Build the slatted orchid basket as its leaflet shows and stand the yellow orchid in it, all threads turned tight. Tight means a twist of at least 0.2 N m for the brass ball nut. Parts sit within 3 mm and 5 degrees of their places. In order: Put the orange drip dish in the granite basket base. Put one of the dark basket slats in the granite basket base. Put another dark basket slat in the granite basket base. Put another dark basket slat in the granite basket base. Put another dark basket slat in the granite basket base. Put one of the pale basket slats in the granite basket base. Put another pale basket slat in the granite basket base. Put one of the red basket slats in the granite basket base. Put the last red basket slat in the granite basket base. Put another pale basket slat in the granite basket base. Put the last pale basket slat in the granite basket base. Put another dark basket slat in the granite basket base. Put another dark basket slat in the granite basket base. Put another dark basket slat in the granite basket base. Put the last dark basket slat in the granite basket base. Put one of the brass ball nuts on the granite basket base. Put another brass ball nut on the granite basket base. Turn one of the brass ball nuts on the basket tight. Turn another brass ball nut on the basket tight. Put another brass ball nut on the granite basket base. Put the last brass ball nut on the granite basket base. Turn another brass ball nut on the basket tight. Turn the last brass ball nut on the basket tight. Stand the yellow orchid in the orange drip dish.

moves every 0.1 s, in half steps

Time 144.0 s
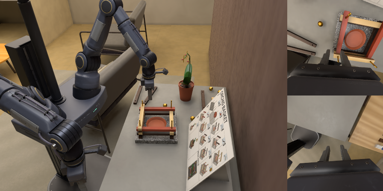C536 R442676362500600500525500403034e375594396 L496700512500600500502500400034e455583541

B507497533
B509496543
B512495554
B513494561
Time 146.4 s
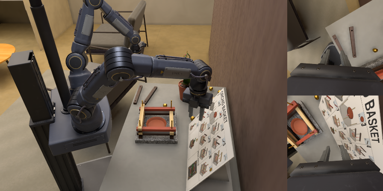C536 R546676439500600500586500450034e475595416 L476700583500600500573500432034e426583573

B502499509
B502499511
B502499513
B503499514
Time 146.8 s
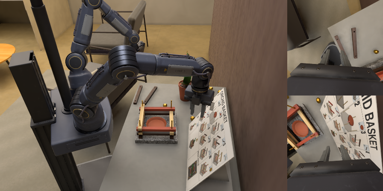C536 R548676445500600500588500453034e478594418 L474700586500600500576500435034e424583574

B503498515
B503498516
B504498516
B504498517
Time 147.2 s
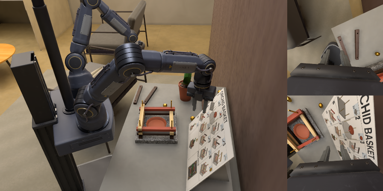C536 R552676451500600500590500456034e483595422 L471700588500600500578500438034e422583575

B504498518
B504499518
B504499518
B503498517
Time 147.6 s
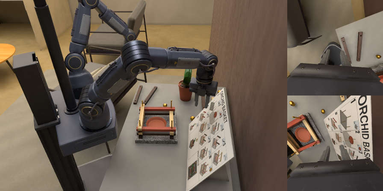C536 R555676459500600500592500461034e489595426 L468700592500600500582500442034e419583576

B503498517
B504498517
B504498517
B503498516
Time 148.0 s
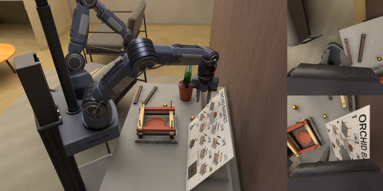C536 R559676467500600500594500467034e494595431 L464700596500600500585500447034e416583577

B503499515
B503499514
B503499513
B502499511
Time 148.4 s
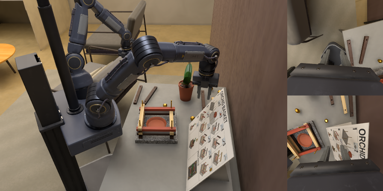C536 R561676474500600500596500471034e497594435 L461700598500600500587500450034e414583577

B502499510
B502499508
B502499507
B501499505
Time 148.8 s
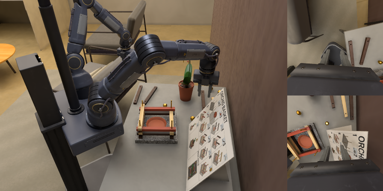C536 R562676478500600500596500473034e500594437 L459700600500600500588500452034e413583578

B500500503
hold
B500500501
hold
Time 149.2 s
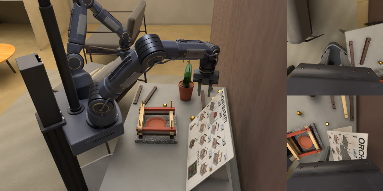C536 R562676479500600500596500474034e500594438 L458700600500600500588500453034e412583578

B501500501
B501500502
B501500503
B500499503
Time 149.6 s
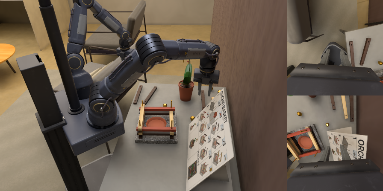C536 R563676480500600500597500474034e501595438 L458700601500600500589500454034e412583578

B500499504
B501500505
B502500505
B501499505
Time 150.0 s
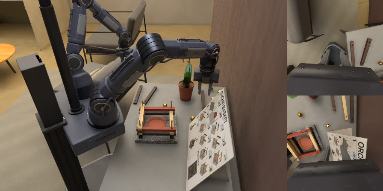C536 R563676482500600500597500475034e502595440 L457700601500600500589500455034e411583578

B501499506
B501499507
B502499507
B502500507
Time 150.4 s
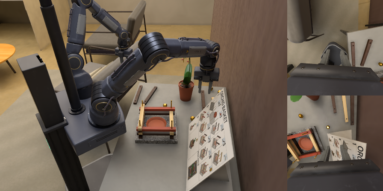C536 R564676485500600500597500477034e503595441 L455700602500600500590500457034e410583578

B502500508
B501499508
B501499508
B502499509
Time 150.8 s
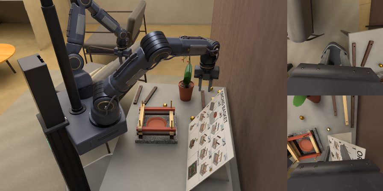C536 R565676489500600500598500480034e505594444 L453700603500600500591500459034e409583578

B502499509
B502499509
B502499509
B502499509
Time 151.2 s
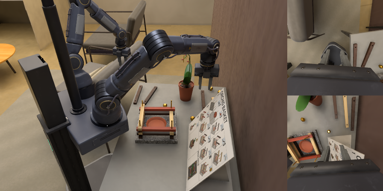C536 R566676494500600500598500482034e507595447 L451700605500600500592500461034e407583578

B502499509
B502499509
B502499509
B502499509
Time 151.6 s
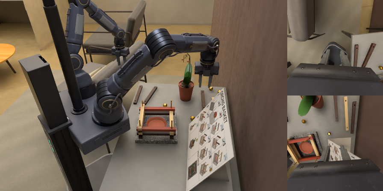C536 R566676498500600500599500485034e509595450 L449700606500600500593500464034e406583579

B502499509
B502499509
B501499508
B502500508
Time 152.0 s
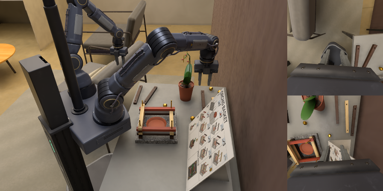C536 R567676502500600500599500487034e511595452 L447700607500600500594500466034e405583579

B502500508
B502499507
B502499506
B502499506
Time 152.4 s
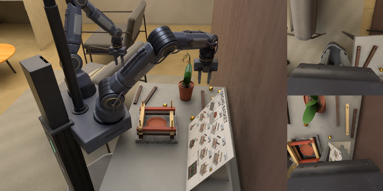C536 R567676506500600500599500490034e513595455 L445700608500600500595500468034e404583579

B501499506
B498502488
B497505475
hold
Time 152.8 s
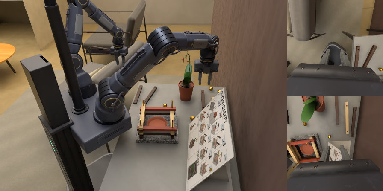C536 R567676502500600500599500487034e511595452 L448700608500600500594500466034e405583580

hold
hold
hold
hold
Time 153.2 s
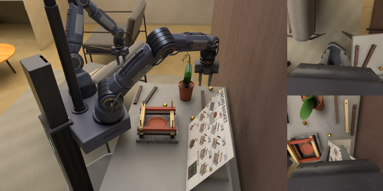C536 R567676501500600500599500486034e510595452 L448700607500600500594500465034e405583579

hold
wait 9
B500500499
B499500495
B498501492
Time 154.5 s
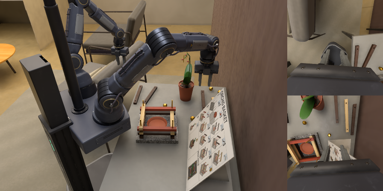C536 R567676500500600500599500485034e510595451 L449700607500600500593500464034e406583579

B498501492
B499501494
B497503503
B489510505
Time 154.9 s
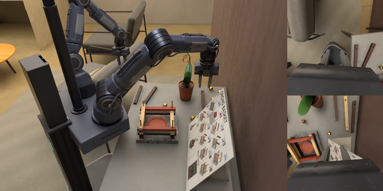C536 R566677498500600500599500484034e508594450 L449700606499600500593501463034e406583579

B479519503
B474524500
B478519500
B489509500
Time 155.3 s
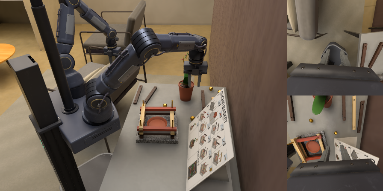C536 R552675500501600500599499485034e496594451 L435700608500600500593500464034e393583580

hold
hold
hold
hold
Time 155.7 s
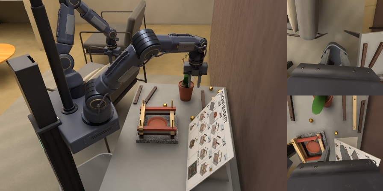C536 R553677500500600500599500485034e496595451 L436700608499600500593501464034e392583580

hold
hold
hold
R500498490 L506504489500502500500
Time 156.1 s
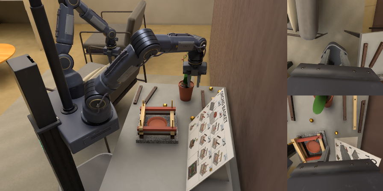C536 R552676499500600500599500485034e495595451 L435700608500600500593500464034e392583580

R504494475 L518508474500504500500
R510486454 L538514453500508500500
R517480434 L556520435500514500500
R523474415 L566524417500518500500
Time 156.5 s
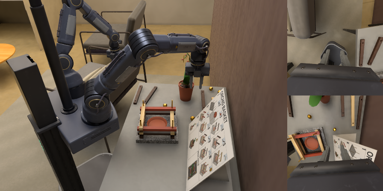C536 R555673491500600500599500485034e493593447 L443702599499600500591501458034e399584578

R527470400 L577526405500520498500
R528468393 L582528400500522498500
R527468392 L582528404500522498500
R528468393 L574526412500520500500
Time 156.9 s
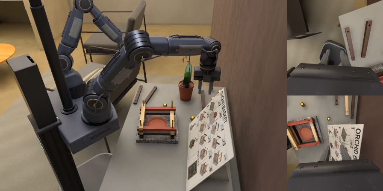C536 R561667468500600500599500485034e490592441 L461708578500600500583500444034e414587572

R527468398 L560522426500516500500
R522472407 L543516446500512498500
R517478426 L525510469
R511484449 L510506486500502498500
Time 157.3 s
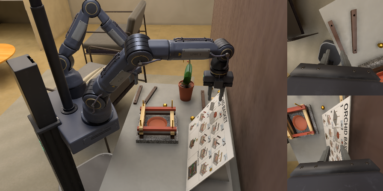C536 R567660449500600501599500485034e490594437 L471711566500600500578501437034e424591566

R505490471
R501496486
hold
hold
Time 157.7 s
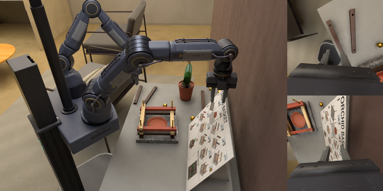C536 R568659445500600500599500485034e490595436 L471712565500600500578500437034e424591566

R496500501
B500500501
B500500508
B501499521
B502497535
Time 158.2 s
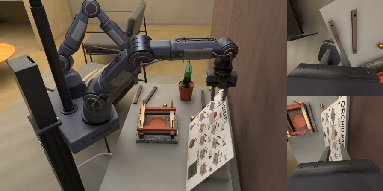C536 R569659449500600500599500488034e492594439 L469712567500600500579500439034e422591566

B503496548
B504496560
B504496569
B504496573
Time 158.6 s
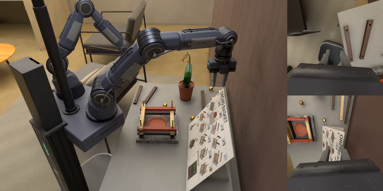C536 R577659479500600500600500504034e502594455 L458712579500600500588500453034e412591570

B504495574
B504495572
B504496566
B504497557
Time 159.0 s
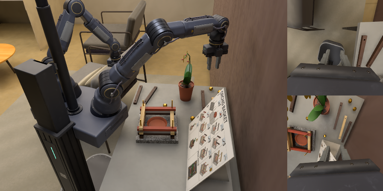C536 R578659516500600500597500525034e510594478 L441712589500600500596500472034e398591571

B503497546
B502498532
B501499518
hold
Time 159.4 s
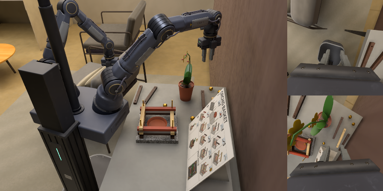C536 R576659535500600500594500535034e512594490 L432712594500600500598500483034e391591571

hold
hold
hold
R501512498500502500500 L509502493
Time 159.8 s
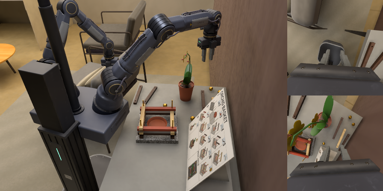C536 R576659535500600500594500535034e512594490 L432712594500600500598500483034e391591571

R505526493500504500500 L525502483
R513552487500510500500 L552504467
R519576483500516500500 L574506451
R526598479500520500500 L593506439
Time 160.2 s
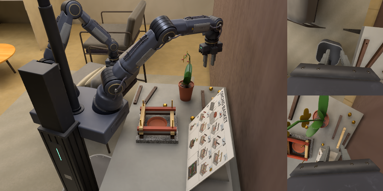C536 R579669533500600500596500528034e515597490 L443712587500600500598500483034e398593567

R529610478501524498500 L603506434
R529614476501524498500 L608508433
R531616477500526500500 L604512432
R531614477500526500500 L585520443
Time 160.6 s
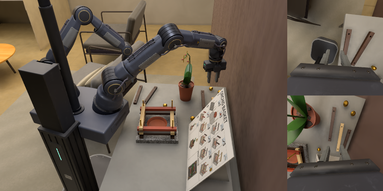C536 R586694528499600500599501510034e522607491 L465714573500600500598501483034e413599559

R531614477501524498500 L566530457
R525602481501522498500 L538534475
R518584485501518498500 L515530488
R510560491499512497500 L503518497
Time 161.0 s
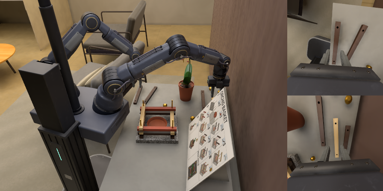C536 R592716524500600500600500494034e530620493 L475720567499600500598501483034e422606555

R504538495499506497500 L498508499
R501516498
hold
hold
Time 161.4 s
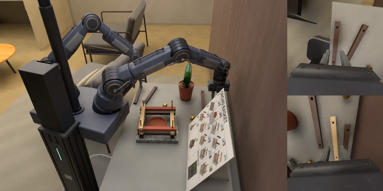C536 R593721524501600500600499491034e531623494 L475721567500600500598500483034e422606555

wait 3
R497498501
L497500501
hold
hold
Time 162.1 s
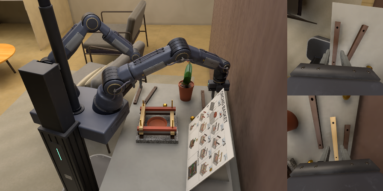C536 R593721524501600500600499491034e531623494 L475721567500600500598500483034e422606556

hold
R498514499 L496514499500502500500
R498530499502502501500 L497530497
R496552499 L499552497
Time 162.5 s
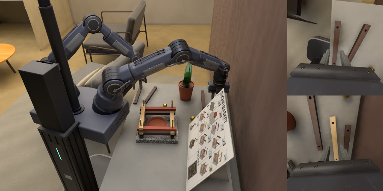C536 R593725524500600500600500490034e532625494 L475725567500600500598500482034e423608556

R496566499 L500566500
R498556499500500500500 L498558499
R498538499500500500466 L498538499499500497466
R498518499 L496518499
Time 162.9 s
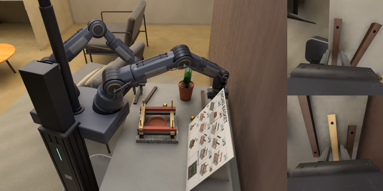C536 R593735524500600500600500490034e534632495 L476735567500600500598500482034e428615557

L496508499500500500500
hold
hold
L498502499
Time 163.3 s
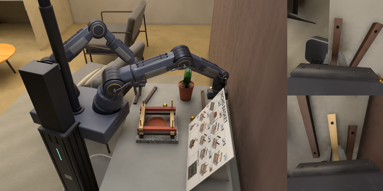C536 R593736524500600500600500490019e534633496 L475736567500600500598500482019e428616557

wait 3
R498488499 L498490499
R496472499e497484490 L498476499
R496442499 L499450496500506500500
R495418496 L502430488500512500500
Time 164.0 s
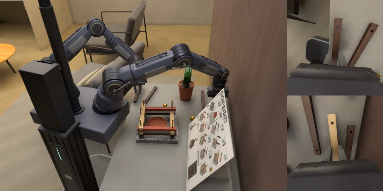C536 R593730524500600500600500490019e533629494 L476730567500600500598500480019e426612557

R492394497 L509410474500520500500
R489380496 L516400459500528500500
R482376492500498500500 L520396448500532500500
R473380486 L521400444500532500500
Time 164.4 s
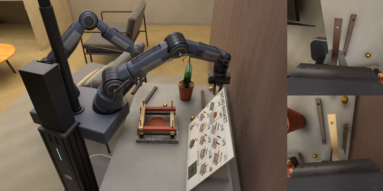C536 R591705523500600500600500491019e527614491 L479709559500600500593500462019e419601552

R460388480 L521400444500532500500e475466481
R448398472 L521402446500532500500
R429418461 L519412451500528500500
R412442455499498502500 L516430461500524500500
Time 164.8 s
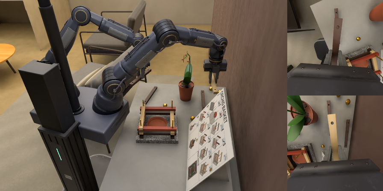C536 R580683517501600500600500491019e514597485 L484689548500600500581500442019e414594547

R399464448 L512452472500516500500
R388480444 L506470483500508500500
R384498443 L501488492
R384508445
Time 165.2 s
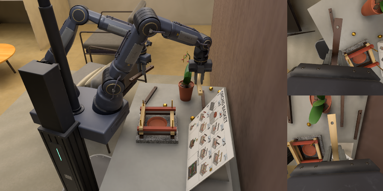C536 R558678506500600500600500492019e494582478 L486681544500600500577500436019e413593546

R388522444500498500500
R391534441
R394544440
R399550442 L496500499
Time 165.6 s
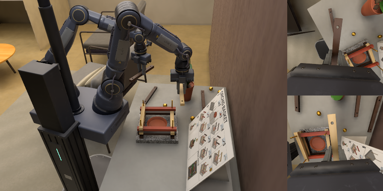C536 R534685494501600500600499493019e477576476 L486681544500600500577500436019e414593546

R418554450
R435554461
R457546472
R475534485
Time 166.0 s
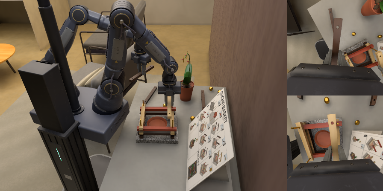C536 R520696486500600500600500493019e475575476 L486681544500600500577500436019e413593546

R491516495
R496506499
hold
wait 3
R499502497
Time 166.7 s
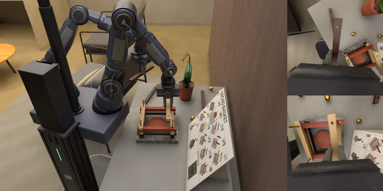C536 R520698485500600500600500493019e476575476 L486681544500600500577500436019e413593546

hold
R498502499
hold
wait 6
R511502498
